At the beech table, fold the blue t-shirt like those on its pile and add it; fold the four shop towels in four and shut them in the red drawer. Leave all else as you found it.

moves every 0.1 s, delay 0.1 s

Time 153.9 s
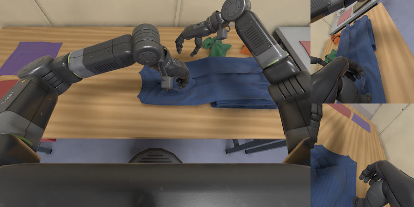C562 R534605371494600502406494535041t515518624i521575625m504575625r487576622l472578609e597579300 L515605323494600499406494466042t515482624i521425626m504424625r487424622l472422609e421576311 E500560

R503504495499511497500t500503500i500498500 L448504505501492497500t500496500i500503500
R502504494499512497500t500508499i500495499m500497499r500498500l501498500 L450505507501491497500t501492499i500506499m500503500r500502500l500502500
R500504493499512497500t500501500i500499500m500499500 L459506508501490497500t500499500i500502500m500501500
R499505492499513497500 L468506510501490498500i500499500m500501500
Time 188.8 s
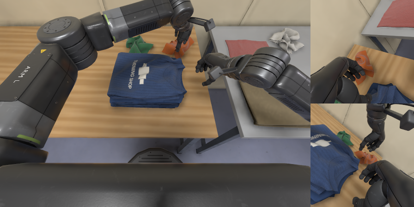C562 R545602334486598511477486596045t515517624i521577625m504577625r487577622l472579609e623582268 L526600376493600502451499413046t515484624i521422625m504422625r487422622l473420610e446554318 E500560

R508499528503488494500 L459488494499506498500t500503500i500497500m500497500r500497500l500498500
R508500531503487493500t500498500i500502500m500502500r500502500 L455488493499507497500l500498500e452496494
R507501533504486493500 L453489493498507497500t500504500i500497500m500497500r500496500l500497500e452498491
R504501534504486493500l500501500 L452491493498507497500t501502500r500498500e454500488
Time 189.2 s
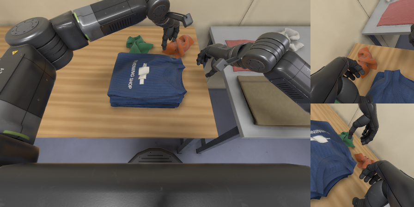C562 R549602345493599513460485591047t515516624i521578625m504578625r487578622l473581609e622580271 L511596374497600502444500417053t514487624i521419625m504419625r487419622l472417609e429554317 E500560

R502501533504486493500 L453494492498507498500t501503500i500497500m500497500r500497500l500498500
R500502534504485492500 L453496492499507498500l500498500
R498504533504485493500 L454499491499505499500t500503500i500497500m500497500r500497500
R496507534504485494500 L453499491499504500500l500498500
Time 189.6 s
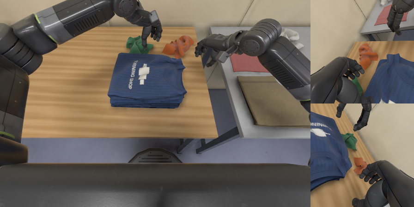C562 R551603360500598517441486580049t515515624i521579625m504579625r487579622l473582609e618580279 L493593371500600501436501423059t515490624i521416625m504416625r487416622l472414609e411555311 E500560

R493510533505485494500 L454500491499504500500t500502500i500498500m500498500
R491513533505485494500 L454501491499505500500t500502500i500498500m500498500r500498500l501500500
R489516532505485494500 L454501491500505500500l500499500
R488519533504486494500 L454502491500504500500t500502500i500498500m500498500r500498500l501500500e470500476
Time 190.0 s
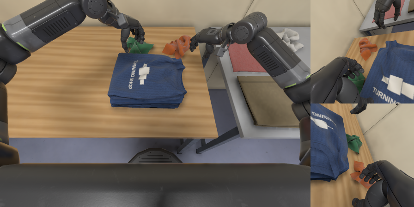C562 R549608374504597523425488565049t515515624i521579625m504579625r487580622l473582609e610581288 L474594368501600500432500427063t515492625i521414625m504414625r487414622l472412609e396557303 E500560

R485522533504486494500 L455503490500504500500e472499476
R483523532505485494500 L455504490500504500500t500502500i500498500m500498500r500498500l500499500
R483522529505486494500 L459505490499504500500l500499500
R484520525504488495500 L464505491499504500500l500498500
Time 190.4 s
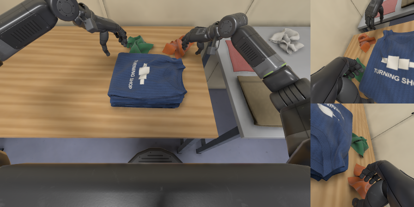C562 R543616388506595529412491547049t515515624i521579625m504579625r487580622l473582609e599582297 L456595364501600500427501431067t515494625i521412625m504412625r487412622l473411609e384557292 E500560

R486517521503491496500 L472506493t500501500l500498499
R489514516503493497500 L478504494500502500500
R493509511502495498500 L486503495
R496505506501497499500 L491501497l499497499
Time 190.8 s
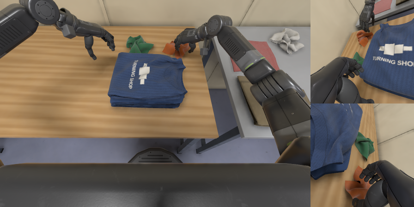C562 R538624397507594534406495534049t515515624i521579625m504579625r487580622l473582609e587582304 L444598361501600500425500434069t515495625i521411625m504411625r487411622l473411609e379558285 E500560

R498502502501498500500
L499499499
hold
hold
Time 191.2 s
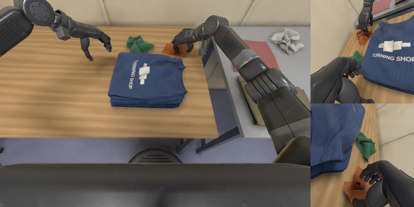C562 R536626399507593535405496531049t515515624i521579625m504579625r487580622l473582609e584582306 L441598361501600500424500435069t515495625i521411625m504411625r487411622l473411609e378558283 E500560

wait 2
R501499499 L502499499
R502499499
L502499499
hold
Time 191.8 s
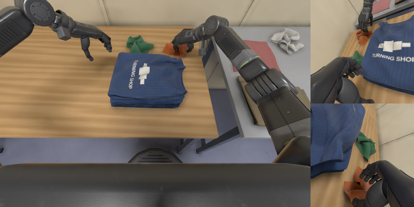C562 R536626399507593535405495531049t515515624i521579625m504579625r487580622l473582609e584582305 L442598361501600499424500435069t515495625i521411625m504411625r487411622l473411609e378558283 E500560

hold
hold
R501502500
R502506500
R503511501
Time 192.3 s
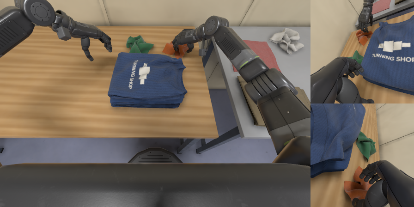C562 R537626399507593535405496531049t515515624i521579625m504579625r487580622l473582609e584582306 L442598361501600500424500435069t515495625i521411625m504411625r487411622l473411609e378558284 E500560

R505515501
R506516502
R507516501
R505513501
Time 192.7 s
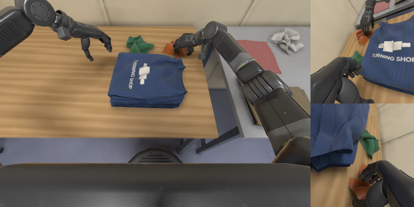C562 R538633400507593535405496531049t515515624i521579625m504579625r487580622l473582609e582584305 L442598361501600500424500435069t515495625i521411625m504411625r487411622l473411609e378558284 E500560

R503510500
R502504500
hold
R501499499
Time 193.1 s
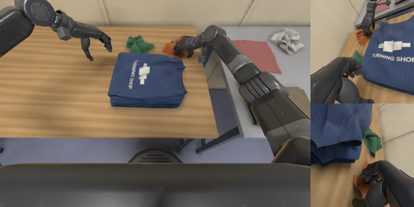C562 R539636401507593535405495531049t515515624i521579625m504579625r487580622l473582609e581586305 L442598361501600500424500435069t515495625i521411625m504411625r487411622l473411609e378558284 E500560

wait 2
R501500499
hold
R501501500
R501501500
R501501500
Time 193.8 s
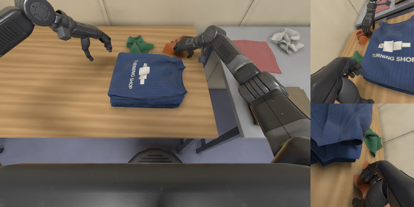C562 R540637401507593535405496531049t515515624i521579625m504579625r487580622l473582609e581586305 L442598361501600500424500435069t515495625i521411625m504411625r487411622l473411609e378558284 E500560

R500501500
R500501500
R501501500
R501501500
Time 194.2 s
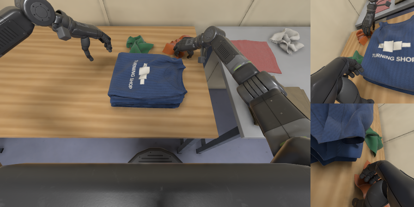C562 R540638401507593535405496531049t515515624i521579625m504579625r487580622l473582609e580586306 L442598361501600500424500435069t515495625i521411625m504411625r487411622l473411609e378558284 E500560

R500502500
R500502500
R501501500
R501501500
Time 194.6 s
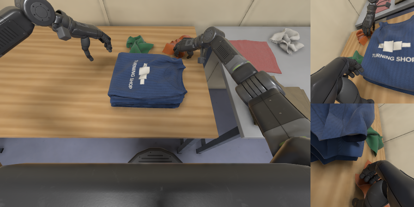C562 R540639402507593535405496531049t515515624i521579625m504579625r487580622l473582609e579586306 L442598361501600500424500435069t515495625i521411625m504411625r487411622l473411609e378558284 E500560

R501501500
hold
hold
Rt500502500i500498500m500498500r500498500l500498500
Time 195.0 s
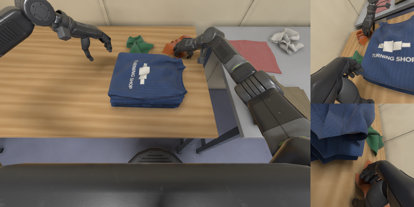C562 R540640402507593535405496531050t515514624i521579625m504579625r487580622l473582609e578586306 L442598361501600500424500435069t515495625i521411625m504411625r487411622l473411609e378558284 E500560

R501502500t501505500r500494500l500494500
R500502500500500500500t501511499i499495499m500497499l500494500
R499501499t502518498i499492499m500496499r500495500l500495500
R498501499t502521496i499489499m500494499l500497500
